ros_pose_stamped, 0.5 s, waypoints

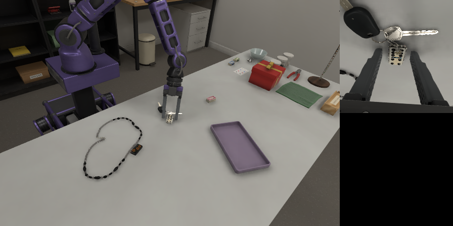R 448 200 765, 29 -35 -89, 77 63 0, 47. Camera 950 -297 1370, -55 54 -64, 66 75 6
pose: {position: {x: 0.4476, y: 0.2001, z: 0.7647}, orientation: {x: 0.416, y: 0.878, z: -0.099, w: 0.214}}
gripper: {position: 0.0469}

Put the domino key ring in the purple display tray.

pose: {position: {x: 0.4476, y: 0.2001, z: 0.7648}, orientation: {x: 0.417, y: 0.878, z: -0.098, w: 0.214}}
gripper: {position: 0.0278}
